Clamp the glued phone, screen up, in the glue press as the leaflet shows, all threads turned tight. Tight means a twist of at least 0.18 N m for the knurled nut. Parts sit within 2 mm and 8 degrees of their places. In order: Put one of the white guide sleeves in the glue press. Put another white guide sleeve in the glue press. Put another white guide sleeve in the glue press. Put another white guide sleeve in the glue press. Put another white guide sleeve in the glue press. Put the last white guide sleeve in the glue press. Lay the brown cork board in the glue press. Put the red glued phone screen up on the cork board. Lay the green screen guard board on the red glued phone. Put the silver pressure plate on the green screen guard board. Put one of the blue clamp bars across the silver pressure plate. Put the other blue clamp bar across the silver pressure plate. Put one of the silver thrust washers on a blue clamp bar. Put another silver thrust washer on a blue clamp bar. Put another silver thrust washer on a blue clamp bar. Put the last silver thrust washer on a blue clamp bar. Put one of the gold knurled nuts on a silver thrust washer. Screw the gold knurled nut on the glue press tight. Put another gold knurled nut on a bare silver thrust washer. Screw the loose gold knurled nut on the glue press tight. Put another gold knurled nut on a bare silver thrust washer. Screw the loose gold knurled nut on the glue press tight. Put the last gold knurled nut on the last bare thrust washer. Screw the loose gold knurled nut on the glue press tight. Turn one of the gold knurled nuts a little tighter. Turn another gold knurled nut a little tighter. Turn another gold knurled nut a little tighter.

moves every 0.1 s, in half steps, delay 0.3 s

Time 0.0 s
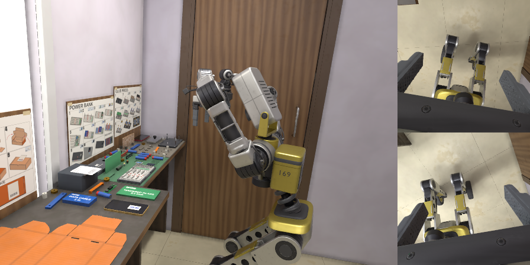C513 R539555607500600500545500589110e604525625 L509558543500600500545500589110e513519473

hold
R500496500 L500496500
R500486500e500486500 L500486500e500486500
R500472500e500470500 L500472500e500470500
R500458500e500458500 L500458500e500458500
R500448500e498454499 L500448500e502456501
R500448500e498454499 L500448500e502456501
R500454500e498456499 L500452500e502456501
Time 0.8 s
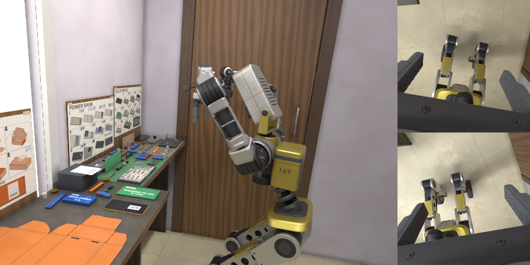C513 R539551607500600500545500589110e604522625 L509554543500600500545500589110e513516473

R500458500e500458500 L500458500e500458500
R500460500e500458500 L500460500e500458500
R500460500e500458500 L500462500e498458499
R500460500e500458500 L500460500e498458499
R500458500e500458500 L500458500e500458500
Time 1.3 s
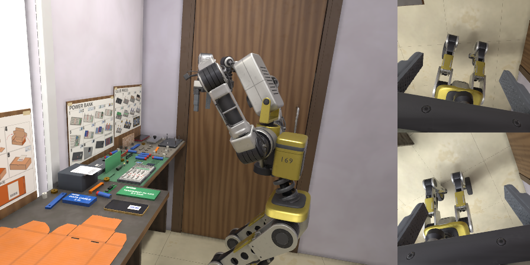C513 R539538607500600500545500589110e604510625 L509541543500600500545500589110e514504473

R500458500e500460500 L500458500e500458500
R500460500e500460500 L500460500e500458500
R500470500e502462504 L500470500e497460498
R500482500e502474504 L500482500e497472498
hold
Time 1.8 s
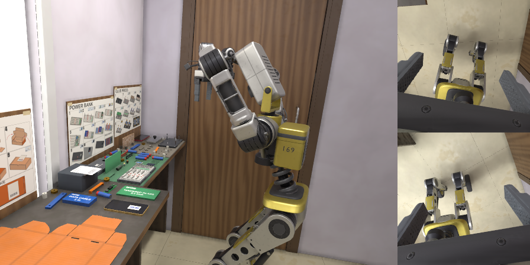C513 R539527607500600500545500589110e604499625 L509530543500600500545500589110e514493473

hold
R500500500
hold
hold
L500500500 B503500501
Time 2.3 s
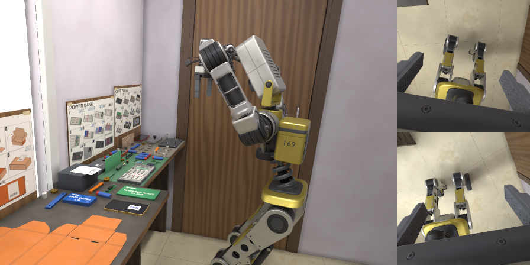C513 R539524607500600500545500589110e604493626 L509526543500600500545500589110e513487473

B511500502
B524500504
B537500507
B548500510
B556501511
B561501512
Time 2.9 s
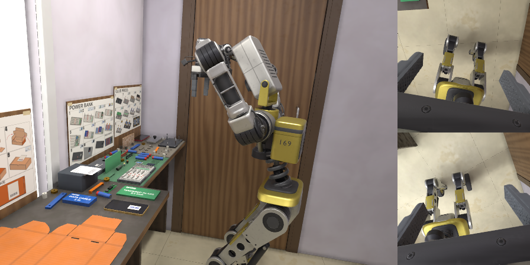C513 R533524609500600500544500590110e600493628 L503526545500600500544500590110e509487474

B565501512
B565501513
B563501512
B558500512
B551500510
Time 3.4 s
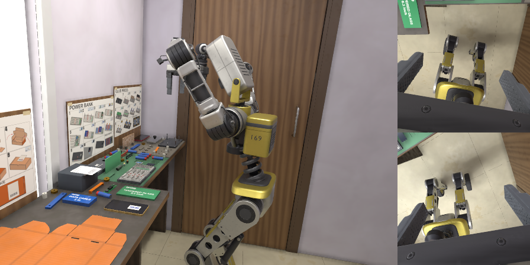C513 R500524621500600500541500591110e568493641 L473526555500600500541500591110e485487484

B542500508
B531501506
B519500504
hold
hold
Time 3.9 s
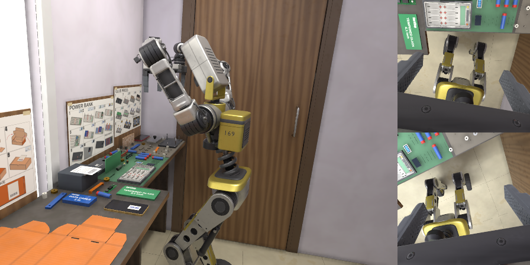C513 R471524629500600500537500593110e537493653 L447527563500600500537500593110e460487493

hold
hold
hold
hold
hold
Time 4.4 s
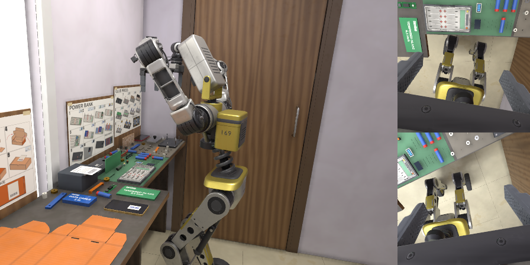C513 R469524630500600500537500593110e532493654 L445526564500600500537500593110e456487494

R499512504500498500497e497512512
R497530512501496503488e494526527
R493556522501494503500
R491576528501492506490
R489592534501490506500
R489600538501488506490e507564548
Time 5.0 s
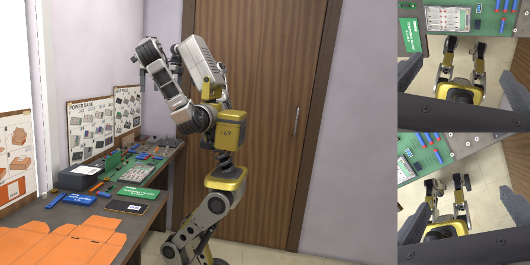C513 R468527631499600500535500594098e531496657 L444526564500600500537500593110e456487494

R488604540501488506500e508566546
R489604538500488507489e513558538
R489602538502488508500e516552530
R489602538503488507490e513558528
R489602538501488506500
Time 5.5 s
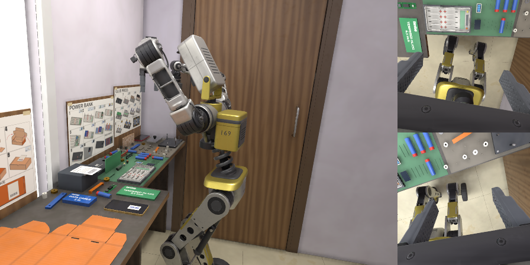C513 R465551640495600501526501596078e533510669 L444526564500600500537500593110e456487494

R489602538501488506490e512564525
R489602538502488508500
R488602540502488508489
R488604540503488507500
R489602538501488506492e505552511
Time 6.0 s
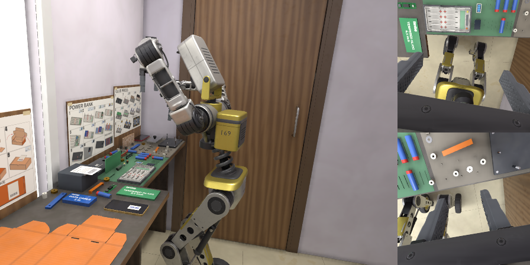C513 R462578650489599501515501599047e536526676 L444526564500600500537500593110e456487494

R490596537501490506500
R492586533501490506497
R492562523501492506500
R496538514
R498516506501498503500
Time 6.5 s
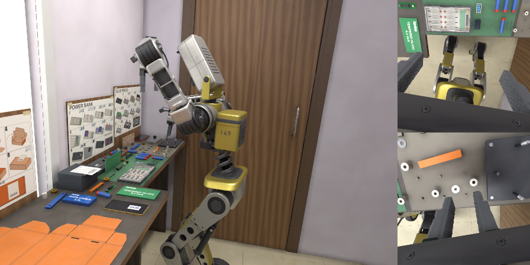C513 R459606661483599500504501600028e537539679 L444526564500600500537500593110e456487494

hold
R500500500
hold
hold
Re502512501
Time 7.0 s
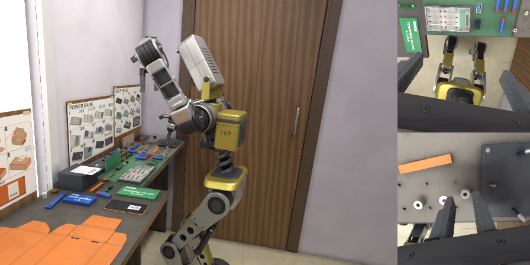C513 R458615664480598500500500600025e537542679 L444526564500600500537500593110e456487494

Re506520502
Re508530503
Re503530502
Re503524502
Re504524501 Le499502502
Re504526498
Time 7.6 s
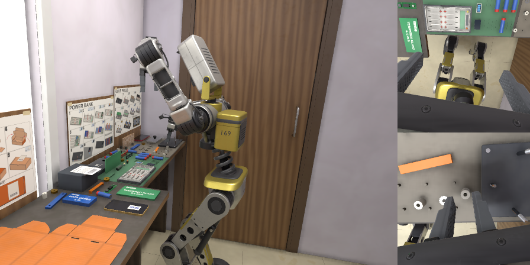C513 R458615664480598500500500600025e538546680 L444526564500600500537500593110e456487494

Re504526498
Re504528498
hold
Re499524497
Re502530497
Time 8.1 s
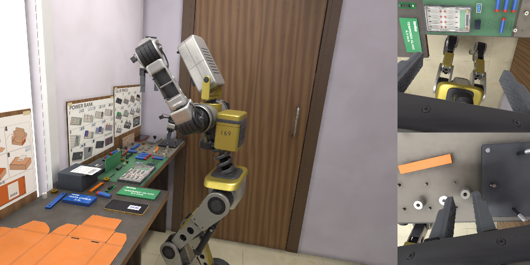C513 R458615664480598500500500600025e539552680 L444526564500600500537500593110e456487494

Re502528497
Re502524497
Re499532494
Re497532493
hold
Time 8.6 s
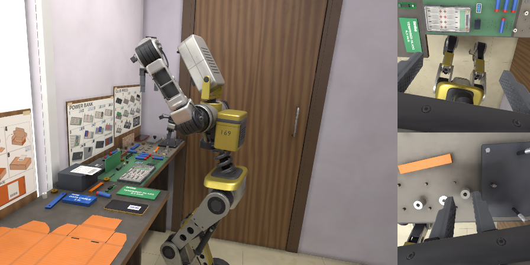C513 R458615664480598500500500600025e540559679 L444526564500600500537500593110e455487494

Re499512497
hold
hold
hold
R500510500
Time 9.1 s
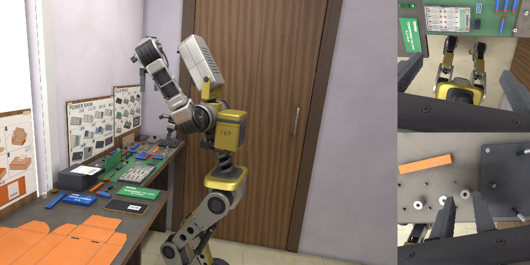C513 R458615664480598500500500600025e540565678 L444526564500600500537500593110e455487494

R499520502
R499534502
R500544500
R500540500
R500528500
R500518500
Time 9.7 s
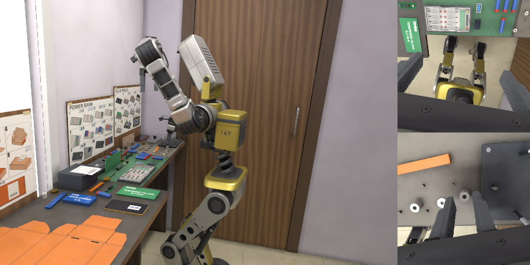C513 R458619664480598500500500600025e540567678 L444526564500600500537500593110e455487494

R500514500
R500508500
R500504500
hold
R500500500500500500484
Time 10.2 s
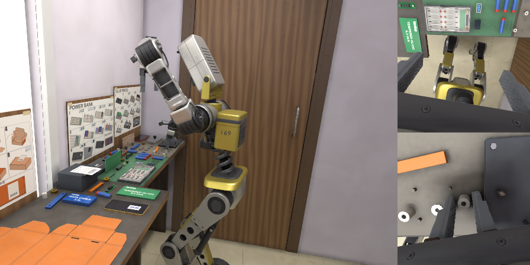C513 R458627664480598500500500600025e540569677 L444526564500600500537500593110e455487494

hold
hold
hold
R500492500
R500480500
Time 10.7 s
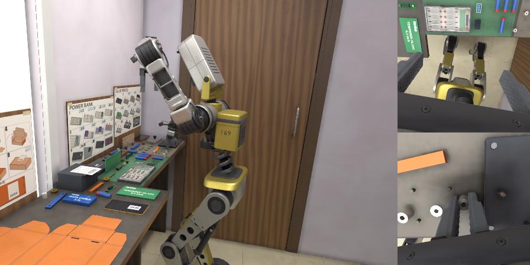C513 R458627664480598500500500600014e540569677 L444526564500600500537500593110e455487494

R501456506
R501430513
R502424526500506500500
R503442536500514500500
R503466538500524500500
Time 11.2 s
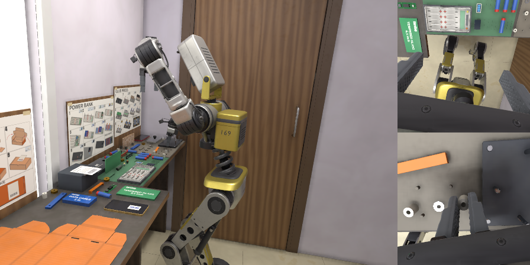C513 R458621665480598500500500600014e540567677 L444526564500600500537500593110e455487494

R503482531500532500500
R502490526500538500500
R503494524500538500500
R504496527500538500500
R503498531500538500500
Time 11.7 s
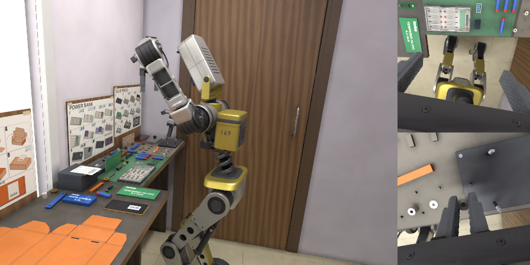C513 R459609673480598504520500598014e541563678 L444526564500600500537500593110e455487494

R503498536500538500500
R505500539501538498500
R507500541501540498500
R505500542500540500500
R504500541502538501500
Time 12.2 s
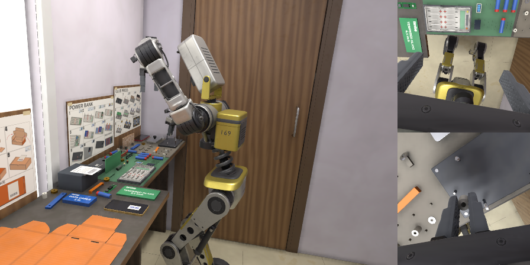C513 R460608682483598510553500585014e541563678 L444526564500600500537500593110e455487494

R505500539502538501500
R507500541500538500500
R505500542500538500500
R504500541500538500500
R505500539500538500500
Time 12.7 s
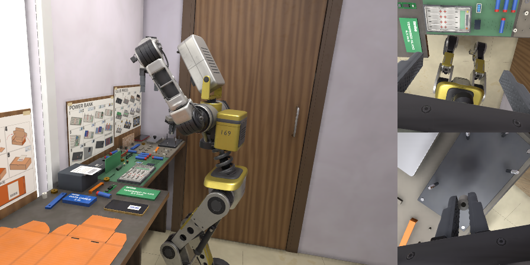C513 R461608692488598516580500561014e539563678 L444526564500600500537500593110e455487494

R507500541500538500500
R507500541502538501500
R505498539502538501500
R505498539500538500500
R506500538500538500500
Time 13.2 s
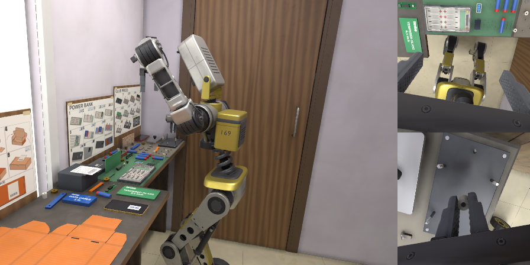C513 R463608703494598519596500529014e536564678 L444526564500600500537500593110e455487494

R506502538500538500500
R507502533500538500500
R503502524500538500500
R504510522503534499500
R504524529501526498500
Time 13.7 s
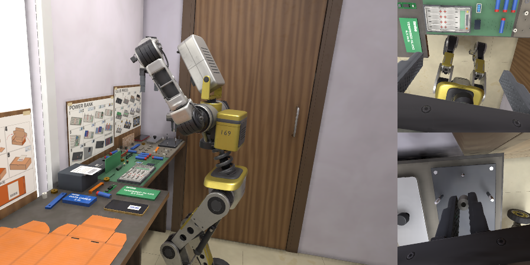C513 R464608714501598520600500494014e531565678 L444526564500600500537500593110e455487494

R504532529500516500500
R501534517
R500526507
hold
hold
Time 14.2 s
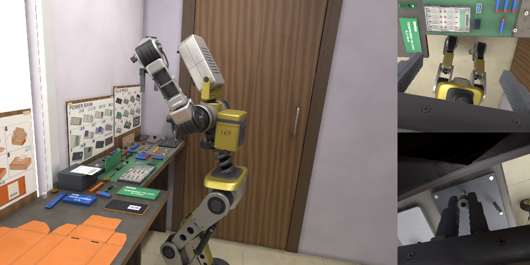C513 R465613720506598519595500470014e526566677 L444526564500600500537500593110e455487494

hold
hold
R501504498
R499508497
R499510497
R499508497
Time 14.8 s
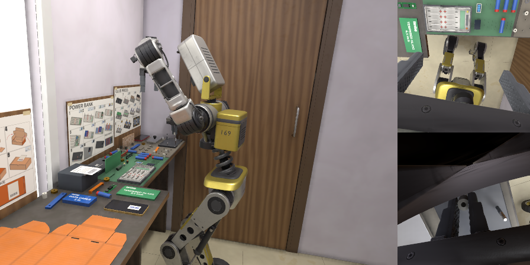C513 R465616721506598519596500471014e525567677 L444526564500600500537500593110e455487494

R499508497
hold
R500506500
R500508500
R500508500
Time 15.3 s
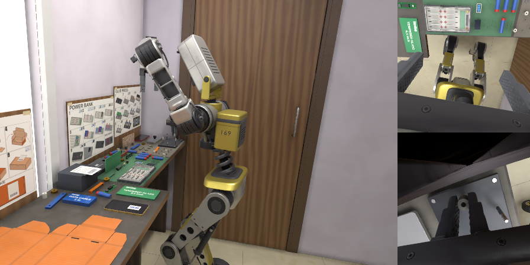C513 R465618720506598519596500471014e526568677 L444526564500600500537500593110e455487494

R500506500
R500504500
hold
hold
hold
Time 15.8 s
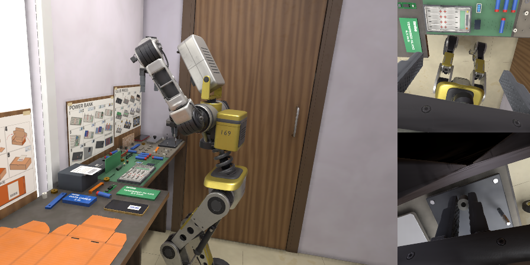C513 R465620720506598519596500471014e526568676 L444526564500600500537500593110e455487494

hold
Re504482505
Re504472508
Re502468508
Re501474506
R500500500e502478504
Re499476504
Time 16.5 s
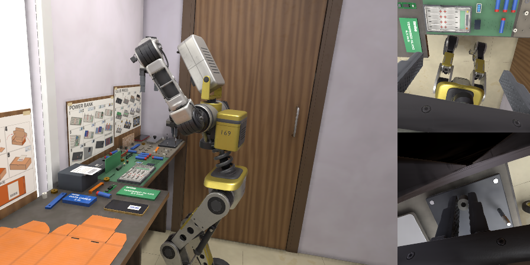C513 R465620720506598519596500471014e526565677 L444526564500600500537500593110e455487494

Re499472504
Re498474503
Re499478502
Re496476502
hold
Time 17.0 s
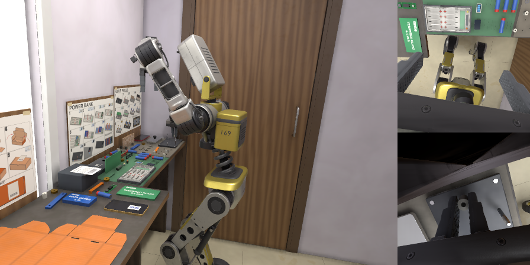C513 R465620720506598519596500470014e526558678 L444526564500600500537500593110e455487494

hold
hold
hold
R500510500
R500518500
R500520500
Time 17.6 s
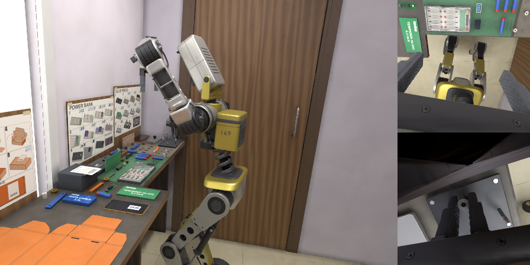C513 R465620720506598519596500471014e526554679 L444526564500600500537500593110e455487494

R500516500
R500510500
R500504500500500500511
hold
hold
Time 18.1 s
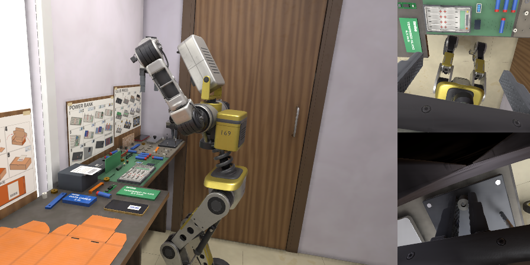C513 R465624720506598519596500471014e525555679 L444526564500600500537500593110e455487494

hold
R499496502
R499488502
R500472500
R500448500
R500430493
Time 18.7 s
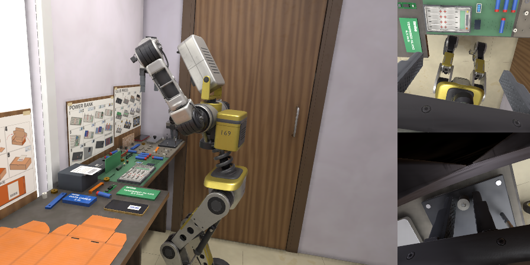C513 R465624720506598519596500471025e525556679 L444526564500600500537500593110e455487494

R497438464500502500500
R495460432500506500500
R492486411500508500500
R492504401500510500500
R492512393498510499500e502496501
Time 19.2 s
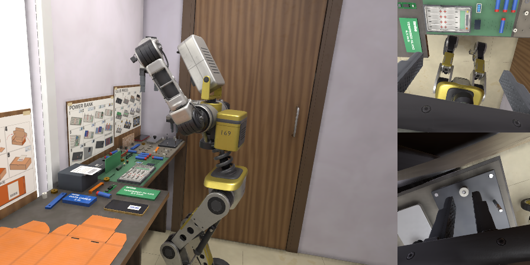C513 R465611717506598519595500470025e528552679 L444526564500600500537500593110e455487494

R492512393498508499500
R492510393498508499500
R492510393498510499500
R491510395499510502500
R491510395500510500500
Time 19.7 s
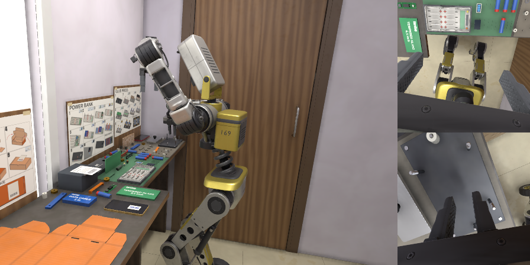C513 R463610691507598519593500463025e530551680 L444526564500600500537500593110e455487494

R491510395498510499500
R491510395498508499500
R492510403500508500500
R495508415500508500500e451500487
R495504439497506501500e465500488
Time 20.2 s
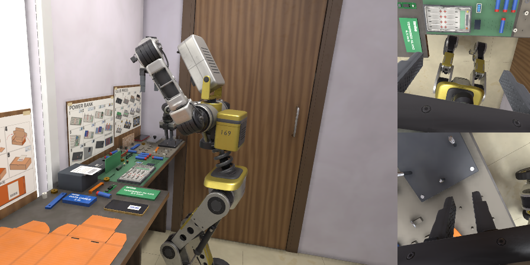C513 R460613663509598518589500455025e523553678 L444526564500600500537500593110e455487494

R495502461497504501500e478502493
R498502482
R499502494500500500500
hold
hold
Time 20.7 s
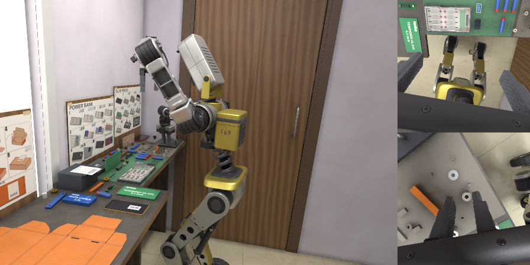C513 R459615644510598517586500450025e512554675 L444526564500600500537500593110e455487494

R502510501
R502522501
R500536500
R500544500
R499540502
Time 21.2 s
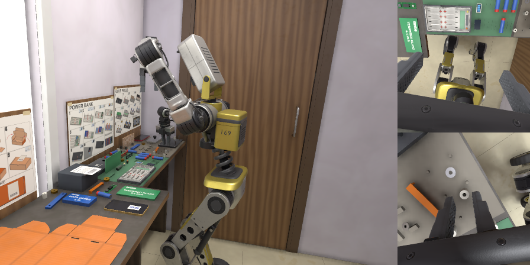C513 R459616643510598517586500450025e512554675 L444526564500600500537500593110e455487494

R500530500
R500520500
R500514500
R500508500
R500504500
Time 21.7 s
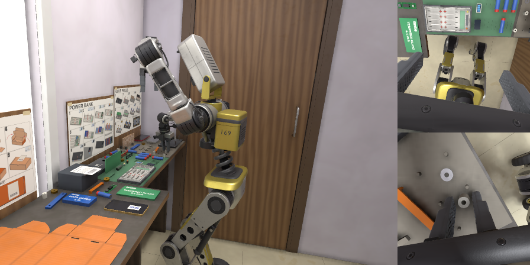C513 R459626643510598517586500450025e511558675 L444526564500600500537500593110e455487494

hold
hold
R500500500500500500484
hold
hold
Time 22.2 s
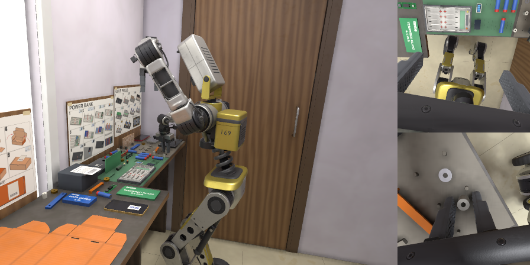C513 R459627643510598517586500450025e511559674 L444526564500600500537500593110e455487494

hold
R500496500
R500486500
R499470502
R499446509
R498426521
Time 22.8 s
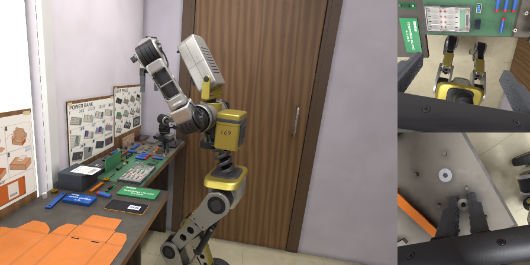C513 R459627643510598517586500450014e511559674 L444526564500600500537500593110e455487494

R495428547
R493442575500498500500
R491466595
R491488607501496498500
R489498610
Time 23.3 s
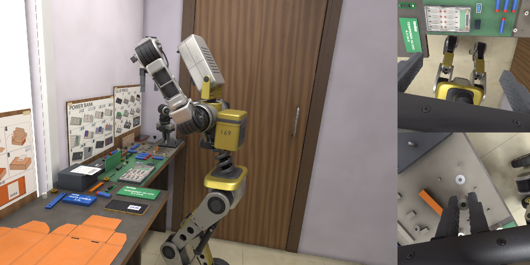C513 R458611650510598517587500450014e515553676 L444526564500600500537500593110e455487494

R490500609
R490500609502498501500
R490502609502496501500
R490500609e491492499
R490500609500496500500
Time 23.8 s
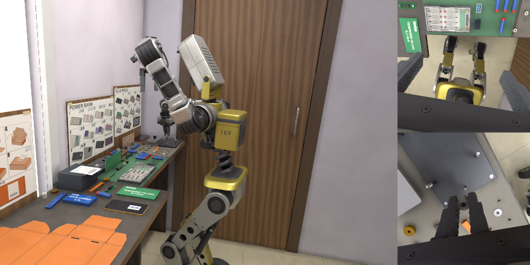C513 R455608678510598517588499452014e521551678 L444526564500600500537500593110e455487494

R490500601
R490502590502498501500
R492506562
R495508535502498501500
R496506514
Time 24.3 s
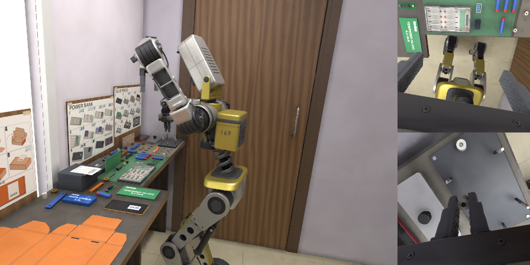C513 R453608706510598517589499454014e518550677 L444526564500600500537500593110e455487494

R498502503
hold
hold
R499504497
R498508496
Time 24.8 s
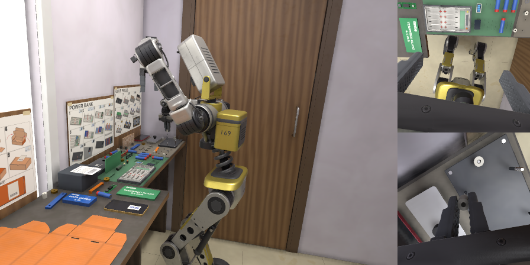C513 R452610713509598518589500455014e514551676 L444526564500600500537500593110e455487494

R498510496
R498510496
hold
R498506499
R500506500
R500508500
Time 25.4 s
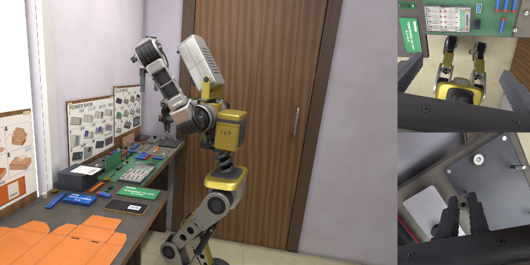C513 R452611713509598518589500455014e514552676 L444526564500600500537500593110e455487494

R500508500
R500506500
R500504500
hold
R500500500500500500490
